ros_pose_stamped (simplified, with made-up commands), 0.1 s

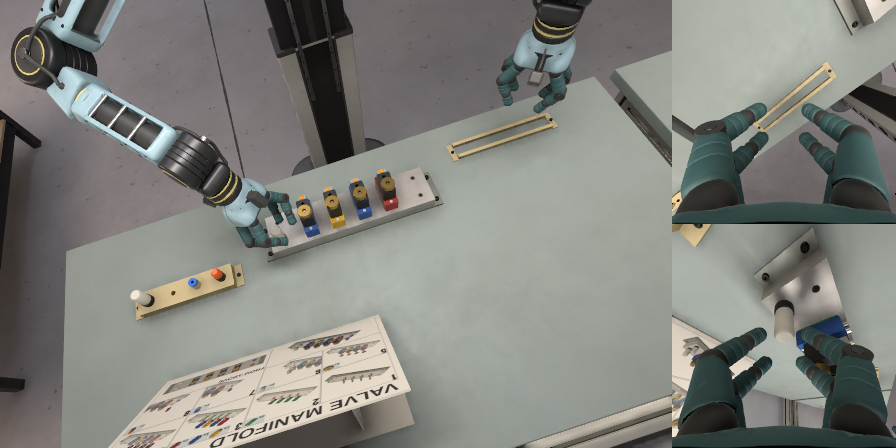R 471 -209 98, 24 35 -91, -83 56 -1, 35, tips 18 -26 131, 19 26 131, -19 21 130, -19 -22 130. L 414 299 173, 1 0 -100, -67 -74 -1, 35, tips 18 26 131, 19 -26 131, -19 -26 131, -19 26 131. Base. Camera 834 -110 763, -45 1 -89, 29 95 -14
right_pose: {position: {x: 0.4714, y: -0.2092, z: 0.0979}, orientation: {x: -0.459, y: 0.861, z: 0.098, w: 0.193}}
right_gripper: {position: 0.0348}
right_thumb: {thumb_x: 0.0184, thumb_y: -0.0255, thumb_z: 0.1307}
right_index: {index_x: 0.0186, index_y: 0.0255, index_z: 0.1309}
right_middle: {middle_x: -0.0186, middle_y: 0.0214, middle_z: 0.1304}
right_ring: {ring_x: -0.0186, ring_y: -0.0218, ring_z: 0.1303}
left_pose: {position: {x: 0.4139, y: 0.2990, z: 0.1727}, orientation: {x: -0.933, y: 0.361, z: -0.004, w: 0.001}}
left_gripper: {position: 0.0354}
left_thumb: {thumb_x: 0.0184, thumb_y: 0.0259, thumb_z: 0.1309}
left_index: {index_x: 0.0186, index_y: -0.0257, index_z: 0.1310}
left_middle: {middle_x: -0.0186, middle_y: -0.0259, middle_z: 0.1311}
left_ring: {ring_x: -0.0186, ring_y: 0.0255, ring_z: 0.1307}
base: {forward: 0.0000, left: 0.0000, turn_left: 0.000}

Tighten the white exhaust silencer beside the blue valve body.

right_pose: {position: {x: 0.4642, y: -0.2060, z: 0.0995}, orientation: {x: -0.695, y: 0.684, z: 0.158, w: 0.155}}
right_gripper: {position: 0.0333}
right_thumb: {thumb_x: 0.0184, thumb_y: -0.0252, thumb_z: 0.1306}
right_index: {index_x: 0.0186, index_y: 0.0252, index_z: 0.1307}
right_middle: {middle_x: -0.0186, middle_y: 0.0242, middle_z: 0.1308}
right_ring: {ring_x: -0.0186, ring_y: -0.0232, ring_z: 0.1306}
left_pose: {position: {x: 0.4141, y: 0.2991, z: 0.1725}, orientation: {x: -0.933, y: 0.361, z: -0.004, w: 0.001}}
left_gripper: {position: 0.0355}
left_thumb: {thumb_x: 0.0182, thumb_y: 0.0256, thumb_z: 0.1311}
left_index: {index_x: 0.0186, index_y: -0.0264, index_z: 0.1306}
left_middle: {middle_x: -0.0186, middle_y: -0.0261, middle_z: 0.1311}
left_ring: {ring_x: -0.0186, ring_y: 0.0254, ring_z: 0.1306}
base: {forward: -0.0001, left: -0.0001, turn_left: 0.000}
